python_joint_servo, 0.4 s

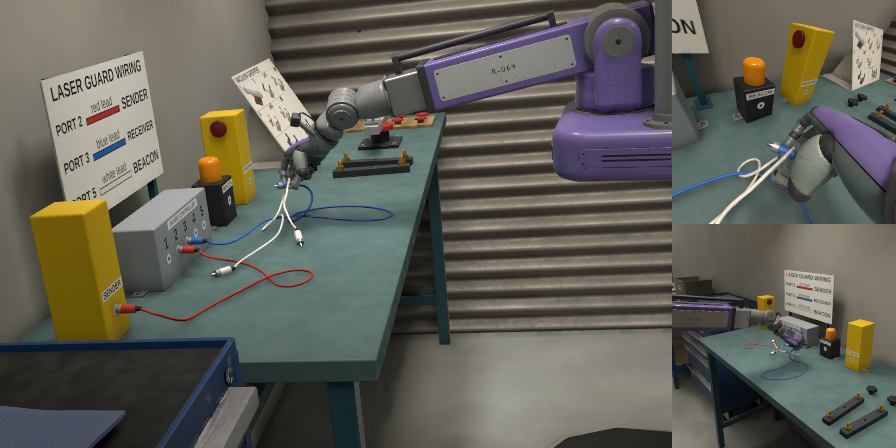R joints -6 79 52 -24 -39 75, 723 52 78, 33 32 -89, 69 -72 0, 0, tips 17 37 104, 19 60 104, 7 32 70, -8 28 65, -17 31 56. Torso joints 708. Base. Camera -11 1655 527, 35 -89 -29, -94 -33 -11
arm.servo_j([-0.111, 1.384, 0.052, -0.411, -0.680, 1.306])
arm.gripper.move(0.000)
arm.move_thumb(0.017, 0.037, 0.104)
arm.move_index(0.019, 0.060, 0.104)
arm.move_middle(0.007, 0.032, 0.070)
arm.move_ring(-0.008, 0.028, 0.065)
arm.move_little(-0.017, 0.031, 0.056)
torso.move(0.708)
base.move(0.000, 0.000, 0.000)

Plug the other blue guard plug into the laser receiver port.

arm.servo_j([-0.005, 1.391, 0.103, -0.540, -0.770, 1.495])
arm.move_thumb(0.018, 0.048, 0.097)
arm.move_index(0.021, 0.050, 0.098)
arm.move_ring(-0.008, 0.029, 0.064)
arm.move_little(-0.016, 0.031, 0.057)
